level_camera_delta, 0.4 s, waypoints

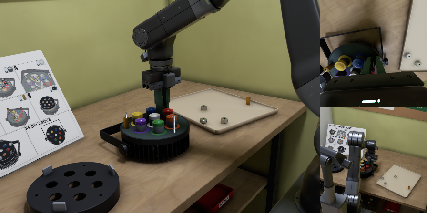R -5 324 874, 0 100 1, 79 0 62, 14. Base. Camera 414, -1 34 94, 100 4 0

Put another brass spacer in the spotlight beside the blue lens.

R501502500500500500512 B500500500
